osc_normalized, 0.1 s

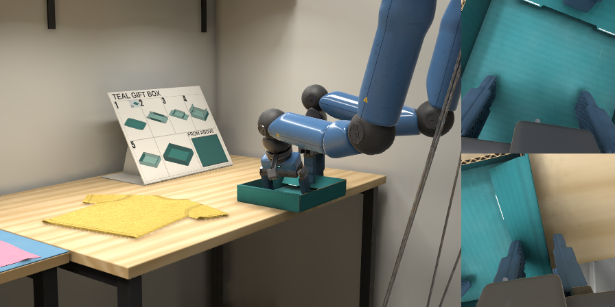R 452 -171 41, 0 -4 -100, -11 -99 4, 35. L 469 -42 20, 4 -47 -88, -100 -7 0, 93. Base. Camera -302 1498 414, 52 -84 -17, -85 -53 0

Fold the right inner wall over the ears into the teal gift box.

[0.006, -0.001, -0.016, 0.007, 0.011, 0.005, 0.25, 0.000, 0.000, 0.000, 0.000, 0.000, 0.000, -1.00, 0.000, 0.000, 0.000]
